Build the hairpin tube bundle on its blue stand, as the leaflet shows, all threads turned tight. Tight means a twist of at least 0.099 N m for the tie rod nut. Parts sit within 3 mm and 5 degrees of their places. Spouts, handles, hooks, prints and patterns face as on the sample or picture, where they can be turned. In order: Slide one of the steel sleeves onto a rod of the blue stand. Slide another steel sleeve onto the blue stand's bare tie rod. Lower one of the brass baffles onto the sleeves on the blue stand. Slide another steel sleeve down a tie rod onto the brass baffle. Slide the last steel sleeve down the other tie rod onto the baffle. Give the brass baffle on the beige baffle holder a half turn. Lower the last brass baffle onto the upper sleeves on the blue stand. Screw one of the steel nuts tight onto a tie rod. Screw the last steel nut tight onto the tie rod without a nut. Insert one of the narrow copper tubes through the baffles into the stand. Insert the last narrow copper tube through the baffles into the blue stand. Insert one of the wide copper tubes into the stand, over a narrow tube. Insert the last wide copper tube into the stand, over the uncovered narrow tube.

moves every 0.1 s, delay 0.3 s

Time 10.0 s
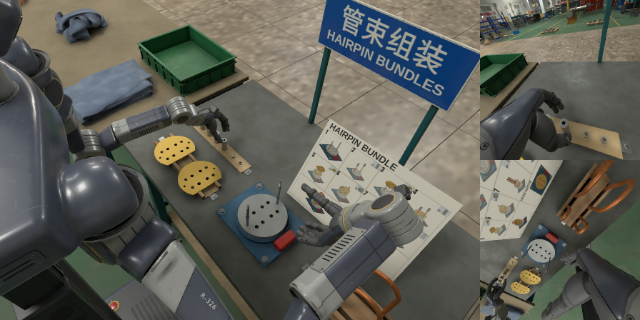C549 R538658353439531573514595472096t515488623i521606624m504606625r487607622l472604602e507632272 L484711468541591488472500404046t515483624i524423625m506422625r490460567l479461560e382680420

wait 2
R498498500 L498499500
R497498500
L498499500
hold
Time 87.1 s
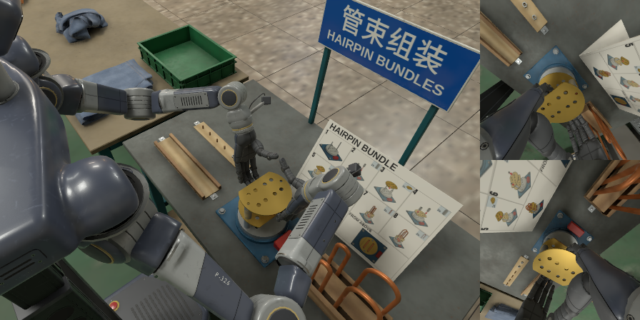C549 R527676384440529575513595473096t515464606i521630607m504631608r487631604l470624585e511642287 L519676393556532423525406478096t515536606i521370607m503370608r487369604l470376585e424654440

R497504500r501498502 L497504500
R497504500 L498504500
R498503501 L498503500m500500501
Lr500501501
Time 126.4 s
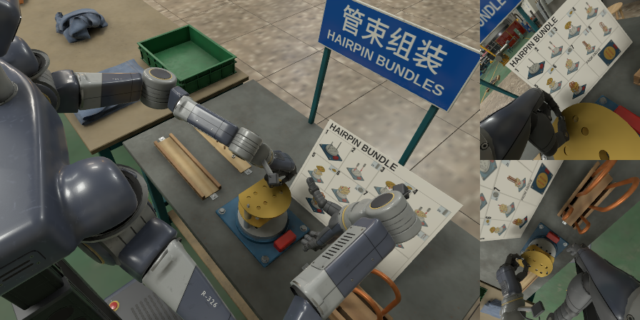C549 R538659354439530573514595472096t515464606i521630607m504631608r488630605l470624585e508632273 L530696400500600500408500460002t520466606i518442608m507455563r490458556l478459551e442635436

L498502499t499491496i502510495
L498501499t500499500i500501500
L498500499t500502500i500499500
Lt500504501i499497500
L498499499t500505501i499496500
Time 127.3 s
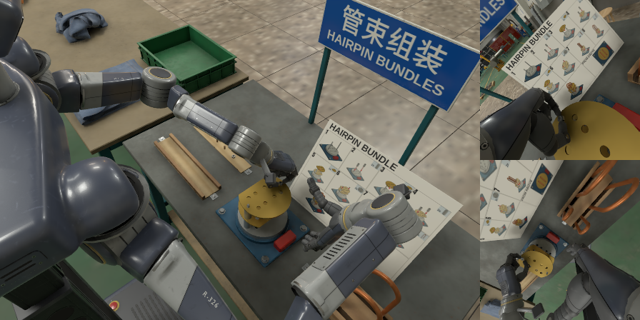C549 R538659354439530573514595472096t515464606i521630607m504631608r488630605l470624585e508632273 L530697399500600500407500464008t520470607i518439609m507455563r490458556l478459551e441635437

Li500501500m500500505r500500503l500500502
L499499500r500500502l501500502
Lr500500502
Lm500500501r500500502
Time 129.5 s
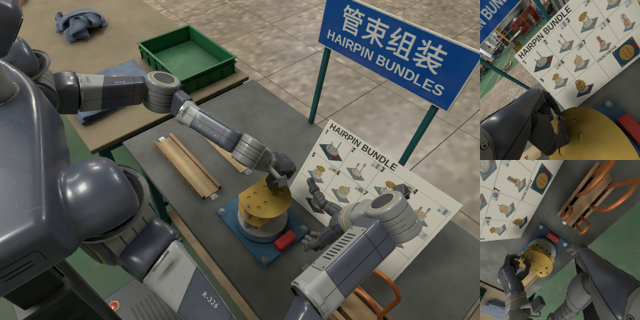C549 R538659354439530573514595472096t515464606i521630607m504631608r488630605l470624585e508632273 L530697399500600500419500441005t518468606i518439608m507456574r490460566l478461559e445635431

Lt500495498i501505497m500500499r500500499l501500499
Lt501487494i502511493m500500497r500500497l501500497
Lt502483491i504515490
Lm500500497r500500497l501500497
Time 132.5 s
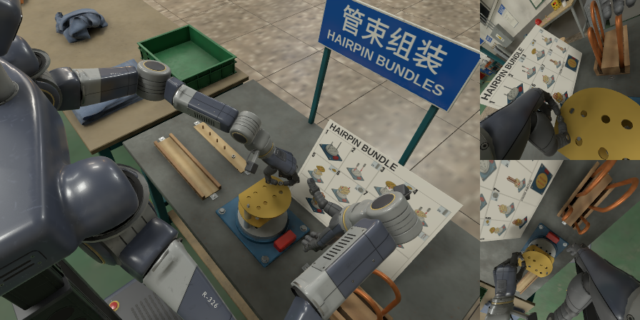C549 R538659354439530573514595472096t515464606i521630607m504631608r488630605l470624585e508632273 L531696399500600500401500514009t519470606i518438608m507455562r490457556l478458551e437634442

Lt499500500m499500505r500500503
Lm500500504r500500502l500500502
Lm500500502r500500502
Lr500500502
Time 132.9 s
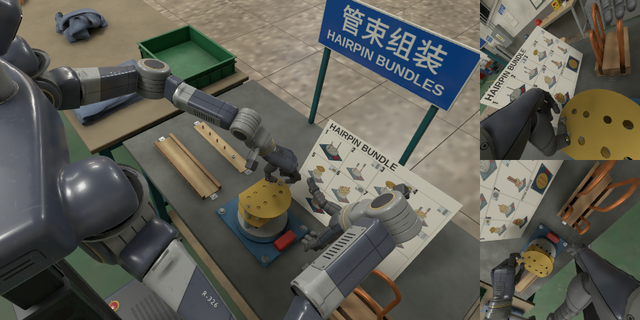C549 R538659354439530573514595472096t515464606i521630607m504631608r488630605l470624585e508632273 L531694399500600500401500514011t518471606i517435608m507456570r490460563l478460555e437633443

L498499501t500501500i500499499m500500501l501500501
L495495506500497500500l501501502
L490493513500494500500l500500501
L484501524500489500500l500501501e485501515
L479511532500485500500e480505517
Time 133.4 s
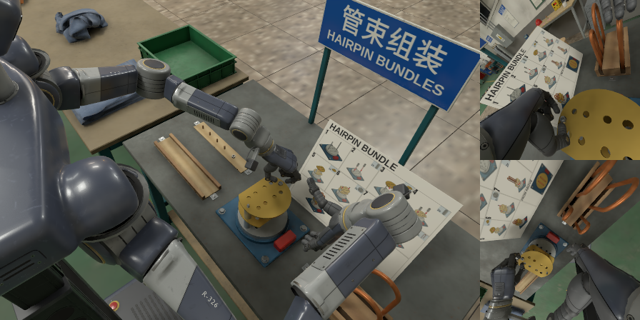C549 R538659354439530573514595472096t515464606i521630607m504631608r488630605l470624585e508632273 L531694400500600500401500514011t518472606i517434608m506456574r490460566l478460558e437633443

L476515536500483500500
L476515537500483500500
L477515536500483500500
L477516536500482500500e478511509
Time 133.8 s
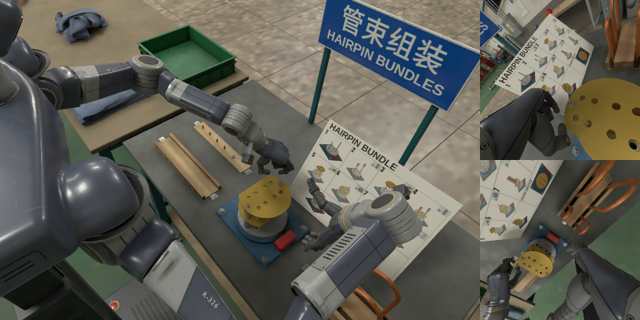C549 R538659354439530573514595472096t515464606i521630607m504631608r488630605l470624585e508632273 L525695409500600500400500498012t518472606i517434607m506456574r490460566l478461559e431633449

L476516536500482500500e478510508
L476517536500483500500e478511506
L477518536500483500500e479513504
L477520536500483500500e480513502
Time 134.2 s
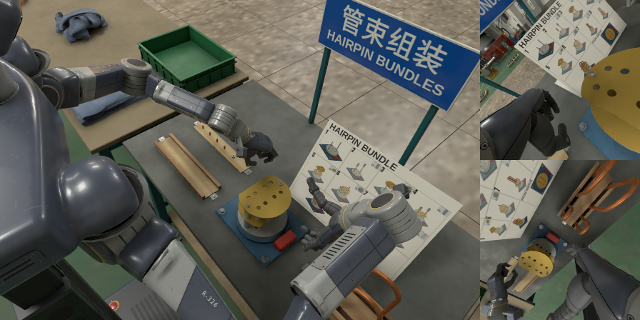C549 R538659354439530573514595472096t515464606i521630607m504631608r488630605l470624585e508632273 L515702425500600500404500471012t518472606i517434607m506456574r490460566l478461559e419639454

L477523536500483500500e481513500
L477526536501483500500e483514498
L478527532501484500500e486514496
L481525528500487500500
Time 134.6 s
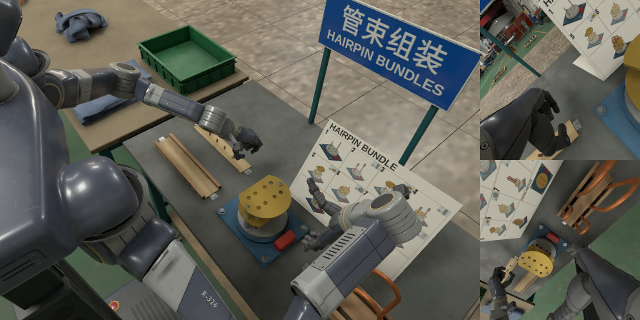C549 R538659354439530573514595472096t515464606i521630607m504631608r488630605l470624585e508632273 L505711441501600500415500447012t518472606i517434607m506456574r490460566l478461559e409645457

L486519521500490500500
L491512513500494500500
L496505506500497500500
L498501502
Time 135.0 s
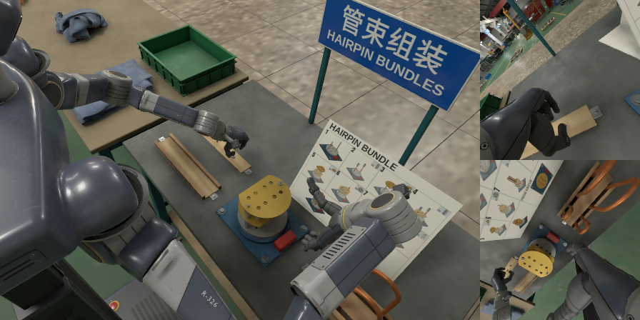C549 R538659354439530573514595472096t515464606i521630607m504631608r488630605l470624585e508632273 L496722456501600500430500429012t518472606i517434607m506456574r490460566l478461559e402651455

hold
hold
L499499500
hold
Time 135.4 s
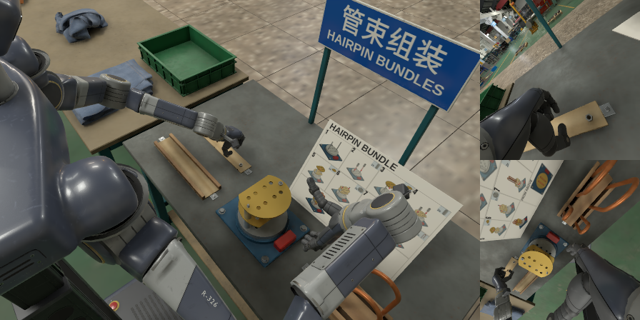C549 R538659354439530573514595472096t515464606i521630607m504631608r488630605l470624585e508632273 L494726459501600500435500424012t518472606i517434607m506456574r490460566l478461559e401653454

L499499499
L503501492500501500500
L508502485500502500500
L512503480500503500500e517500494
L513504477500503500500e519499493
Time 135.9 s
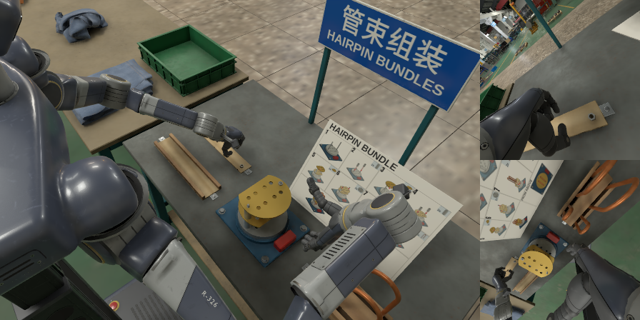C549 R538659354439530573514595472096t515464606i521630607m504631608r488630605l470624585e508632273 L494726459500600500435500424012t518472606i517434607m506456574r490460566l478461559e401653454

L510503481
L506502488500501500500
L502501495
L499500498500501500500
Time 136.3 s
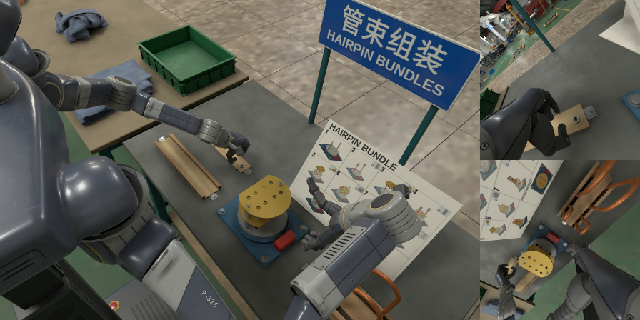C549 R538659354439530573514595472096t515464606i521630607m504631608r488630605l470624585e508632273 L499727451500600500432500427012t518472606i517434607m506456574r490460566l478461559e407653452

hold
hold
hold
L499507499
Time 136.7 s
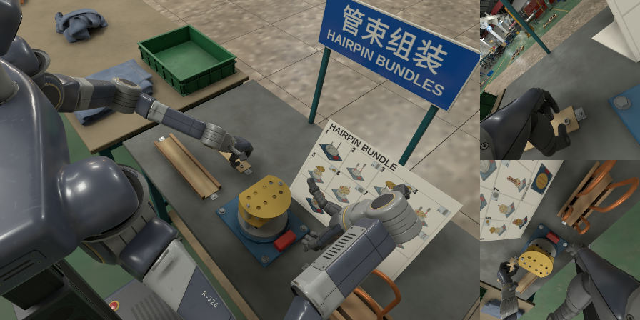C549 R538659354439530573514595472096t515464606i521630607m504631608r488630605l470624585e508632273 L501728448500600500431500428012t518472606i517434607m506456574r490460566l478461559e409653450

L500515498500501500500
L500515499
L499509501500501499500
L498504500
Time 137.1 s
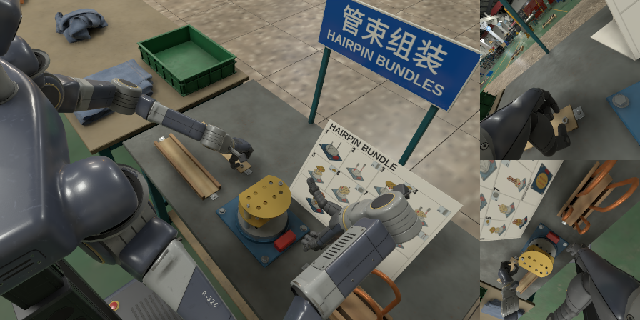C549 R538659354439530573514595472096t515464606i521630607m504631608r488630605l470624585e508632273 L501730447500600500430500428012t518472606i517434607m506456574r490460566l478461559e410654450

hold
L498500500
hold
Lt500496500i501504501
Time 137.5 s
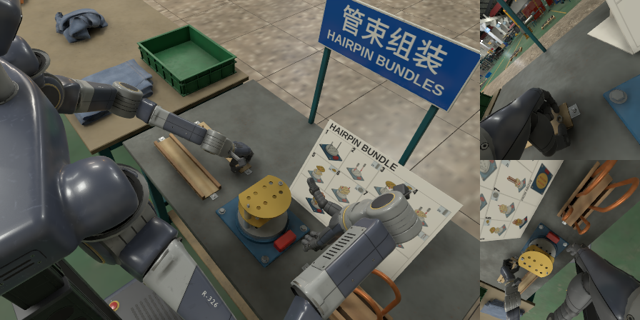C549 R538659354439530573514595472096t515464606i521630607m504631608r488630605l470624585e508632273 L501734447500600500429500429012t518472606i517434607m506456574r490460566l478461559e410656448

Lt500495500
Li500504500
Li500505500
Lt500499500i500505500
Lt500498500
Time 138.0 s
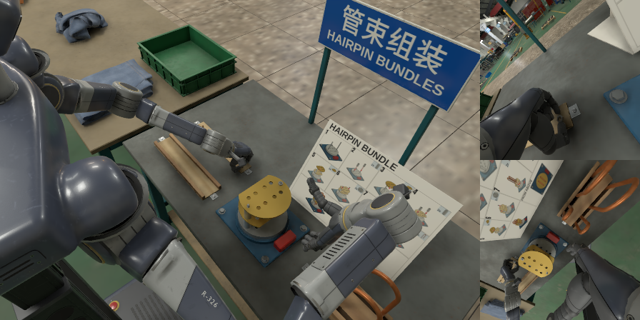C549 R538659354439530573514595472096t515464606i521630607m504631608r488630605l470624585e508632273 L501734447500600500429500429007t518468606i518437608m506456574r490460566l478461559e410656448

Lt500497500i501505500
Lt500500499i500501499
Lt500498498i500503498m500500497r500500498l501500498
Lr500500497
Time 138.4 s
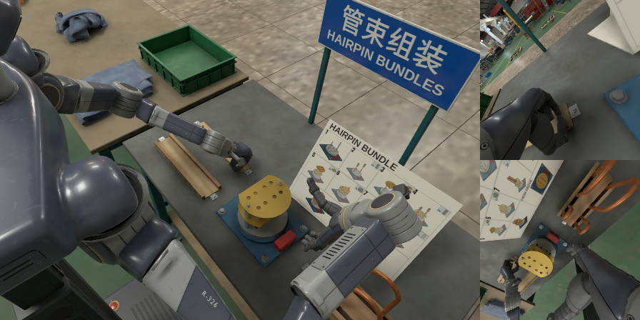C549 R538659354439530573514595472096t515464606i521630607m504631608r488630605l470624585e508632273 L501734447500600500429500429003t518467607i518441608m506456574r490460566l478461559e410656448

L499499500t500497499i500503499m500500497r500500497l501500497
L499496500m500500497r500500497
L499492500i500504499m500500497r500500497l500500498
L499490500t501497499i501504499m500500497r500500497l500500498
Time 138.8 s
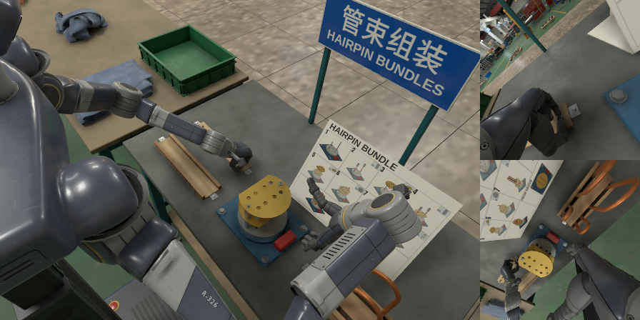C549 R538659354439530573514595472096t515464606i521630607m504631608r488630605l470624585e508632273 L501734447500600500429500429002t518466606i518442607m506456572r490460564l479461557e410656448

L499489500e502494505
L498482500t501496498i501504498m500500497r500499498l500499498
L498474496
L496470483500499500500
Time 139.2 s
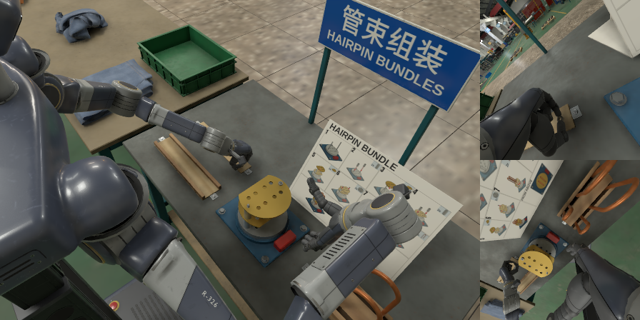C549 R538659354439530573514595472096t515464606i521630607m504631608r488630605l470624585e508632273 L501731447500600500429500429002t518466606i519442608m507456568r490460560l479461555e409655449

L494468470500497500500t500496499m500499498r500499498l500499499e506495501
L493470462500496500500e511496498
L492473458500497501500e515498494
L492474457500497501500e517499491
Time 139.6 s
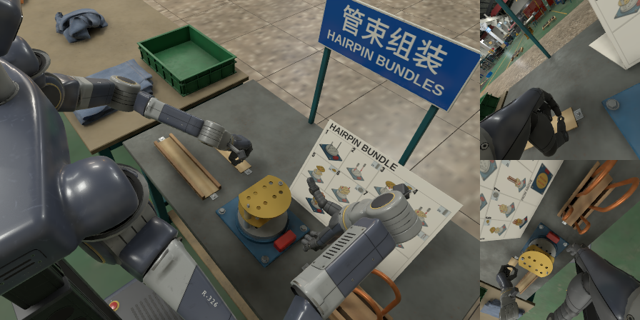C549 R538659354439530573514595472096t515464606i521630607m504631608r488630605l470624585e508632273 L501720442501600500430500428002t518466606i519442608m507456565r490459559l479460553e409652451

L492474457500496500500e520499489
L492474457500496500500
L493474457500497500500
L493475457500497500500
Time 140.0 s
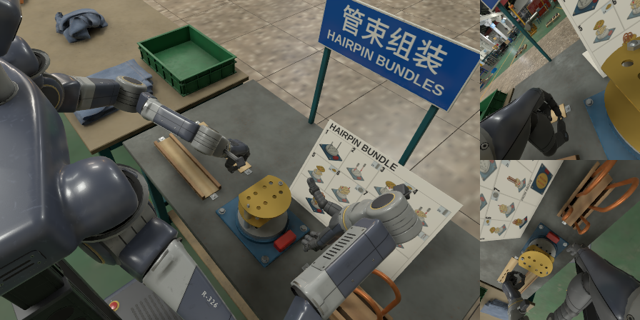C549 R538659354439530573514595472096t515464606i521630607m504631608r488630605l470624585e508632273 L498707424500600500435500424003t518466607i519442608m507455564r490458557l478459552e414651450

L495477457500496500500e529495477
L502482455500497501500e533493472
L509488455500498501500e533493467
L515495458e529494465
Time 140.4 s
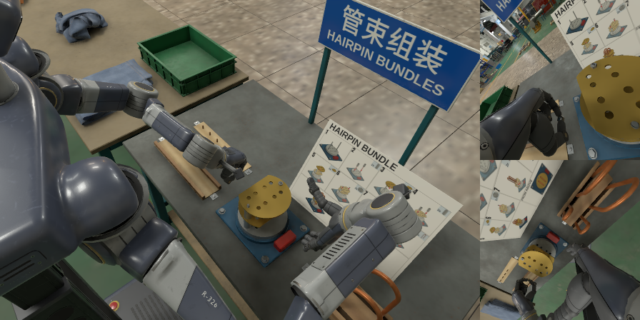C549 R538659354439530573514595472096t515464606i521630607m504631608r488630605l470624585e508632273 L495696404501600500439501421003t518466607i519442608m507455564r490458557l478459552e424651443

L519501465e524493467
L516504475e516495475
L510502485e510497484
L504501494e505498493
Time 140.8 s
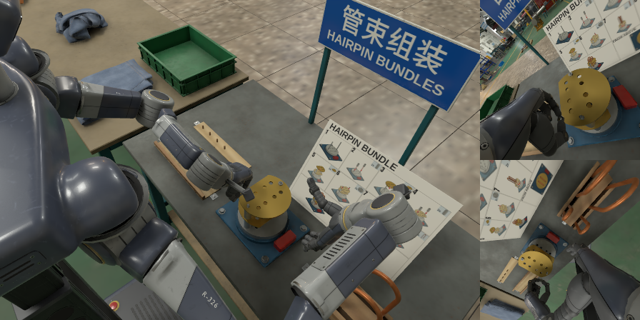C549 R538659354439530573514595472096t515464606i521630607m504631608r488630605l470624585e508632273 L501692385499600501441500419003t518466607i519442608m507455564r490458557l478459552e438648429

L500500499
hold
hold
hold
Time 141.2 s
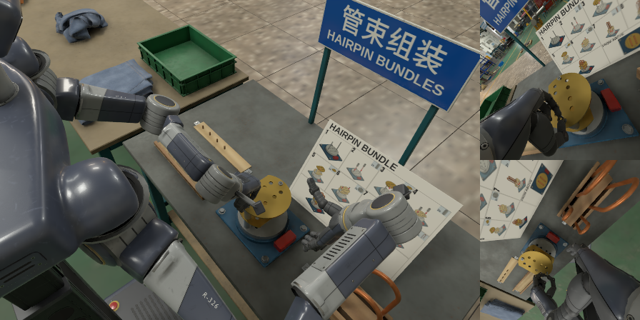C549 R538659354439530573514595472096t515464606i521630607m504631608r488630605l470624585e508632273 L505694379499600501441500419003t518466607i519442608m507455564r490458557l478459552e443647421

L499502500
L499504500
L498504500
L498504500500502499500
L499502500500513499500
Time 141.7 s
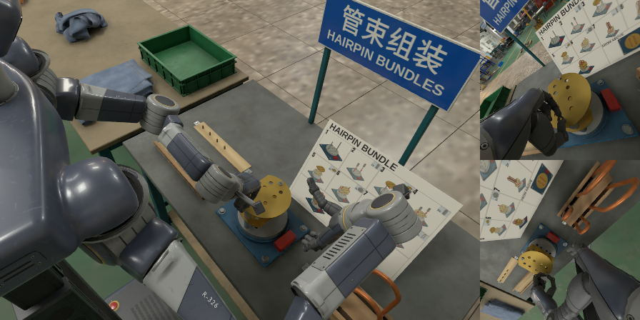C549 R538659354439530573514595472096t515464606i521630607m504631608r488630605l470624585e508632273 L505694379500600500441500419003t518466607i519442608m507455564r490458557l478459552e443647421

L499501501500527500500
L500501501500540500500e484495535
L500501501500549501500
L500500501500552501500e478488541
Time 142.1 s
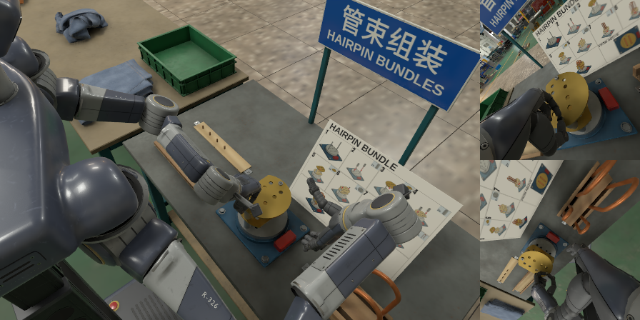C549 R538659354439530573514595472096t515464606i521630607m504631608r488630605l470624585e508632273 L505695379500600501434501424003t518466607i519442608m507455564r490458557l478459552e442648423

L500500500500552500500
L500500500499548499500e485482529
L500500500499541500500
L499500500500524500500
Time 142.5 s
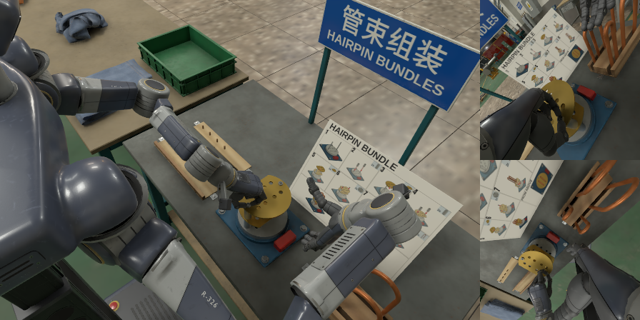C549 R538659354439530573514595472096t515464606i521630607m504631608r488630605l470624585e508632273 L506696379499600501402499483003t518466607i519443607m507455564r490458557l478459552e434644439

L499500500500509499500
hold
hold
Lt500497499i500503499
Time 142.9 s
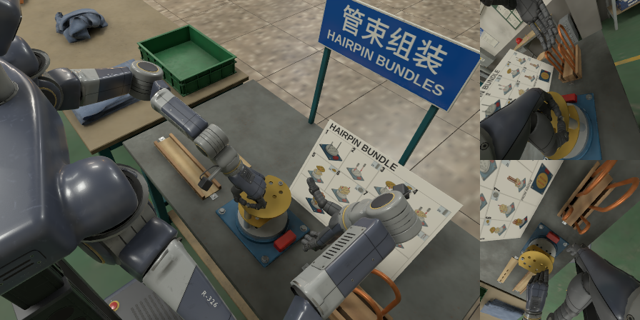C549 R538659354439530573514595472096t515464606i521630607m504631608r488630605l470624585e508632273 L506696379500600501408499539003t518466607i519443607m507455564r490458557l478459552e430637448

Lt500499500i500501500
Lt500501500i500499500
Lt500503501i500498500
Lt500504500i500496500
Lt500505501i500496500
Lt500502499i500496500m500501503r500500502l500500502
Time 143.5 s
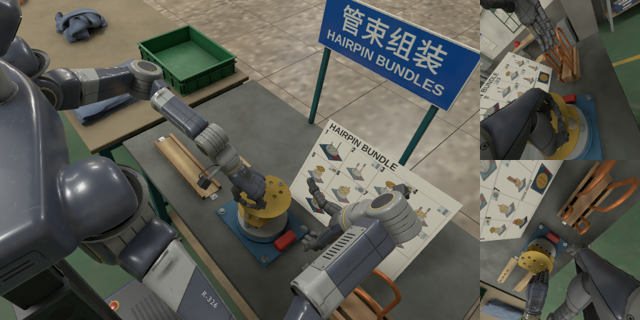C549 R538659354439530573514595472096t515464606i521630607m504631608r488630605l470624585e508632273 L506696379500600501409500541004t518467607i519442608m507455564r490458557l478459552e429637448

Li499497500m500501505
L499499501t499499499m500500506r500501506l501503503
L500500505m500500506r500500504l501502503
L500500509499500500500m500500505r499500503l501501503
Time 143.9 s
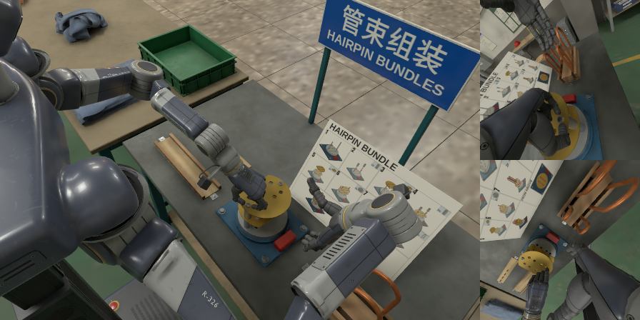C549 R538659354439530573514595472096t515464606i521630607m504631608r488630605l470624585e508632273 L506696379500600501409500540011t518472607i518437608m507456566r490458558l478459553e429638448

L492500507499499500500r500500502l500500502
L485500501500498500500r500500502l500500502
L487500492500497500500l500500502
L494500484500497500500r500501501e508501493
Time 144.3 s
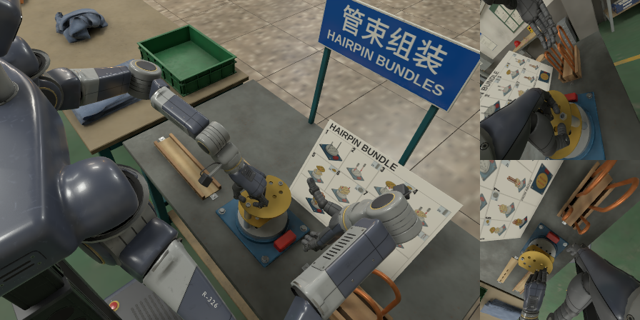C549 R538659354439530573514595472096t515464606i521630607m504631608r488630605l470624585e508632273 L507696382500600500408500540010t517471606i518436608m507456573r490459563l479461557e428638449

L503500482500498500500r500501501
L511499489500498500500i501504498
L514499501500497500500i500501500
L511500511500497500500
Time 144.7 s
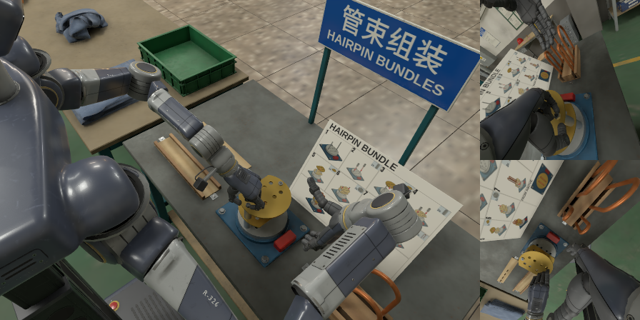C549 R538659355439530573514595472096t515464606i521630607m504631608r488630605l470624585e508632273 L504696378500600500407500536011t517471606i517434608m507456574r490459565l479461559e428639449

L502500517
L494499520500497499500t497498499
L487500512500497500500t496497499
L482500498500497500500t499499500e493502504
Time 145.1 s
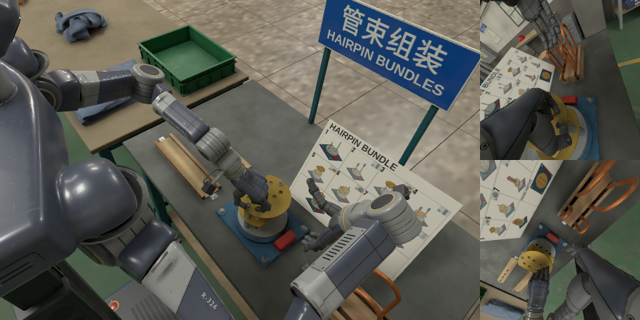C549 R538659354439530573514595472096t515464606i521630607m504631608r488630605l470624585e508632273 L508696378499600500406500533012t521473607i518436608m507456574r490460566l479461559e431639446

L487499488500497500500
L495499482500498500500
L504500482500498500500
L513500491500498500500i501504498
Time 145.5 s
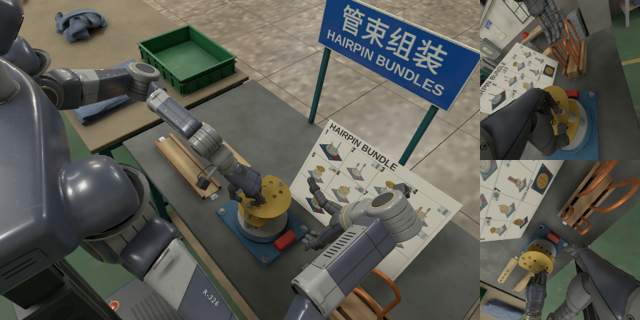C549 R539659355439530573514595472096t515464606i521630607m504631608r488630605l470624585e508632273 L504696382500600500404500528011t517470606i517434609m507456574r490460566l479461559e427640449

L514499504500498500500i500501499
L510499514500497500500
L500499518500497499500
L492499519501497499500e489500511
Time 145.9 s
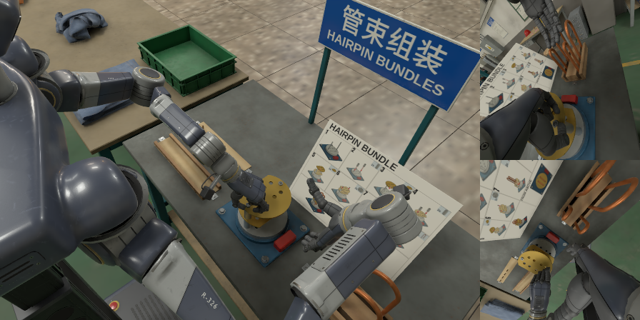C549 R538659354439530573514595472096t515464606i521630607m504631608r488630605l470624585e508632273 L507696376500600500403500525010t517471606i518436607m507456574r490460566l479461559e431641445

L486500509500497500500e491501508
L483500496500497500500e495504502
L489499486500497500500
L497499482500498500500
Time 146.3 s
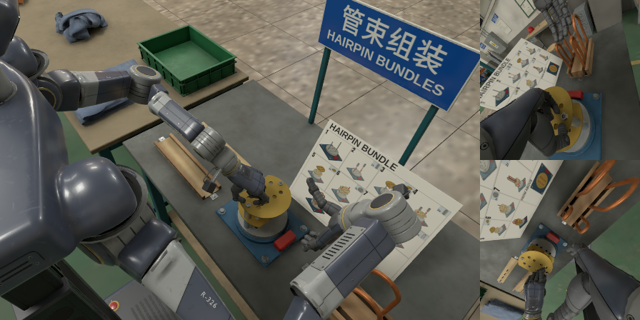C549 R538659354439530573514595472096t515464606i521630607m504631608r488630605l470624585e508632273 L506696382500600500402500521010t517471607i518436607m507456574r490460566l479461559e428641447

L505500484500498500500
L513500493500498500500
L514499505500498500500i500501500
L509499514500497500500
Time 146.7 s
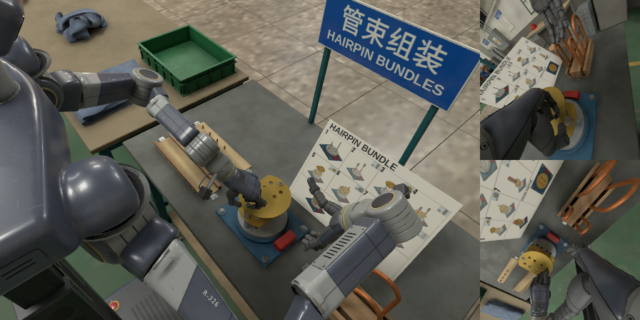C549 R539659354439530573514595472096t515464606i521630607m504631608r488630605l470624585e508632273 L504696377500600500401500516011t517471607i517434608m507456574r490460566l479461559e429642446

L498500518500497499500
L490500518500497499500e488500511
L485500508500497500500t496497498
L483499495500497500500t499499499
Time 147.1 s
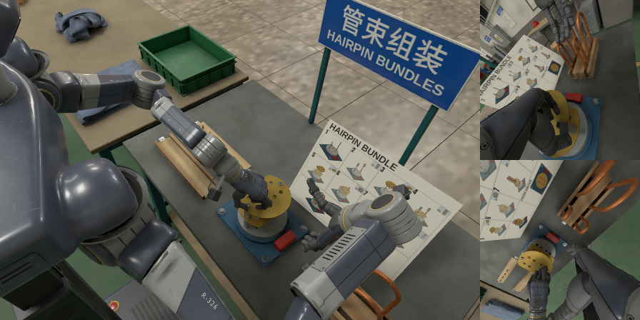C549 R538659354439530573514595472096t515464606i521630607m504631608r488630605l470624585e508632273 L508696378500600499401500513012t521473608i518436608m507456574r490460566l479461559e432642443

L490499486500497500500
L499500482500498500500i500501500
L507500485500498501500
L514499494500498500500i501503499
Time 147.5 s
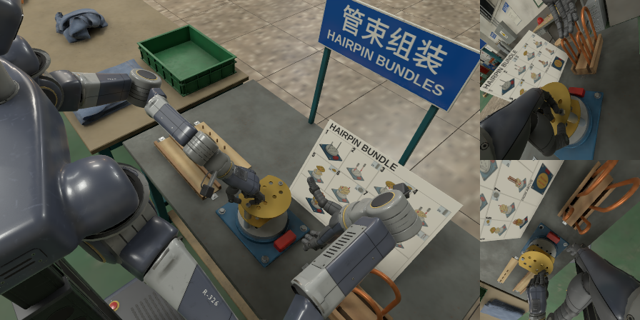C549 R539659355439531573514595472096t515464606i521630607m504631608r488630605l470624585e508632273 L503696381501600500400501507010t517470606i517434608m507456574r490460566l479461559e427643446

L513499507500498500500
L507500515500497500500e500496504
L497500518500497499500t500499500e494498509
L490500519501497499500t496498500
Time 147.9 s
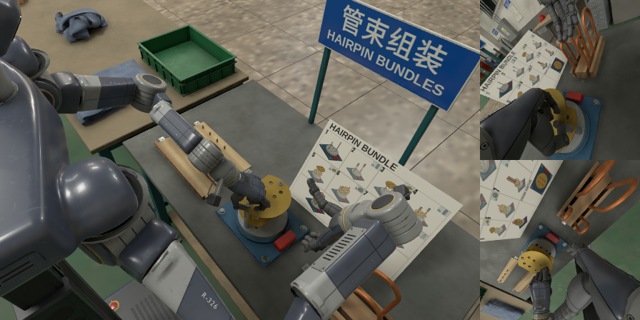C549 R538659354439530573514595472096t515464606i521630607m504631608r488630605l470624585e508632273 L508696376500600500400500504010t517471606i518436608m507456574r490460566l479461559e432644441

L492500513
hold
L497499499500500500500
hold
